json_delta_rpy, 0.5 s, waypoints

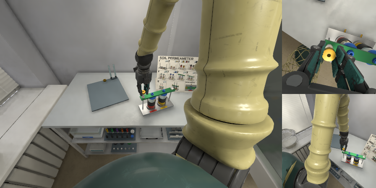R 503 -382 215, 0 0 -100, -31 -95 -1, 27. Head -39 45. Camera 113 -51 705, 55 -44 -71, -63 -78 0

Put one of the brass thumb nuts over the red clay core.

{"arm": {"position": {"x": -0.5, "y": -0.3, "z": -8.3}, "grip": 0.00}, "head": {"pan": 0.1, "tilt": 0.0}}
